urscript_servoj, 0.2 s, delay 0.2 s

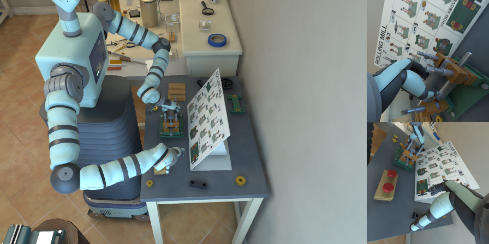R joints 18 74 -29 108 110 -59 -23, 401 -313 171, 0 0 -100, 50 87 0, 81, tips 13 -10 103, 18 88 105, 3 89 105. L joints 62 17 -86 105 78 -139 151, 360 13 114, -3 29 -96, -100 -9 0, 33, tips 12 -16 104, 16 -62 105, 3 -61 104. Torso joints 340. Base. Camera 466 -918 1113, -3 66 -75, 100 5 0
servoj([0.3168, 1.2945, -0.5077, 1.8876, 1.9112, -1.0377, -0.3955]) # right
rq_move(0) # right
set_thumb([0.013, -0.010, 0.103]) # right
set_index([0.018, 0.088, 0.105]) # right
set_middle([0.003, 0.089, 0.105]) # right
servoj([1.0746, 0.2920, -1.5094, 1.8299, 1.3617, -2.4243, 2.6332]) # left
rq_move(150) # left
set_thumb([0.012, -0.016, 0.104]) # left
set_index([0.016, -0.062, 0.105]) # left
set_middle([0.003, -0.061, 0.104]) # left
set_torso([0.340])
set_base([0.000, 0.000, 0.0000])

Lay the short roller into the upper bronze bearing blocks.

servoj([0.3185, 1.2928, -0.5085, 1.8842, 1.9126, -1.0394, -0.3968]) # right
set_index([0.018, 0.090, 0.104]) # right
set_middle([0.003, 0.090, 0.105]) # right
servoj([1.0629, 0.3009, -1.5103, 1.8328, 1.3228, -2.3883, 2.6189]) # left
rq_move(197) # left
set_thumb([0.014, -0.051, 0.091]) # left
set_index([0.017, -0.039, 0.098]) # left
set_middle([0.004, -0.049, 0.101]) # left
set_base([0.000, 0.000, -0.0001])
